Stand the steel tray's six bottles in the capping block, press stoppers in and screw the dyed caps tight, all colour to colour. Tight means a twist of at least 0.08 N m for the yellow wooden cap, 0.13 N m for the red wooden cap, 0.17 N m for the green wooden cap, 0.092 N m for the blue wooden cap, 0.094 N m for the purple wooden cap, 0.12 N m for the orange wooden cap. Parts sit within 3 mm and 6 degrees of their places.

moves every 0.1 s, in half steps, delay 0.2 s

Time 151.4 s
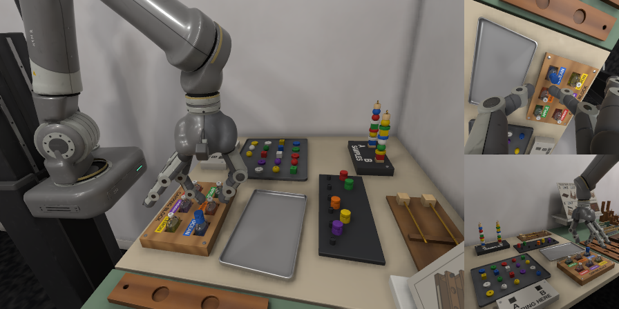C525 R485574360493600499402493484026t500474676i530622660m500524678r470622660e417459403

R590510529502394499500r500502498
R589510530502394499500r500505496
R589508530500394497500i500502498
R590508532500394497500r500502498
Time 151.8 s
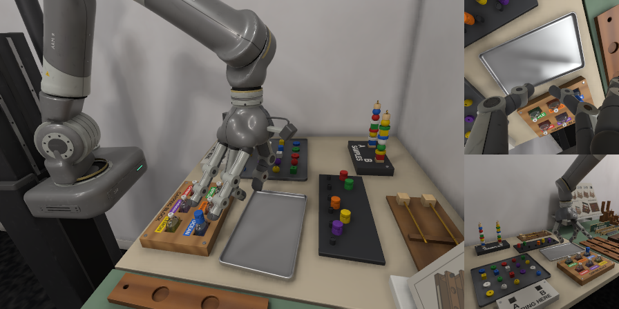C525 R506576366495600494444492418027t500474676i530624658m500524678r470622660e429463404

R590510529502394499500
R589510528502394499500
R589510527500394497500
R587508529500396497500
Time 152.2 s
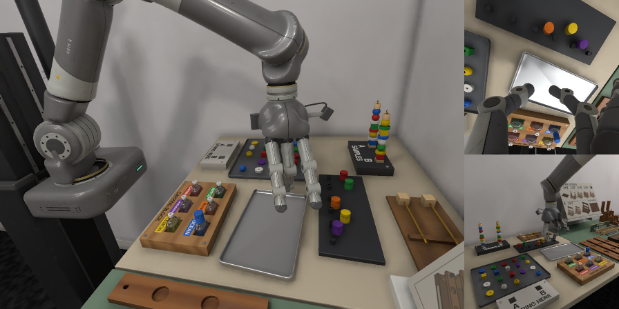C525 R526577373500600493522493403027t500474676i530625656m500524678r470625657e440470402

R587508529502398499500
R588510526502400499500
R584510524500402497500
R574508521500412497500
